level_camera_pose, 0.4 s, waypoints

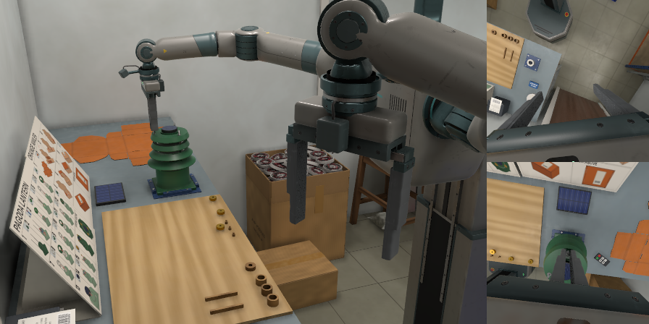R -319 533 1656, 0 100 0, -30 0 95, 11. L 121 331 577, 0 100 0, 75 0 -66, 128. Base. Camera 770, -1 38 93, 100 2 0
R420633664500600500470500595011 L530583394500600500575500434128 B500500500

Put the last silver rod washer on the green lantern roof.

R420637664500600500470500595009
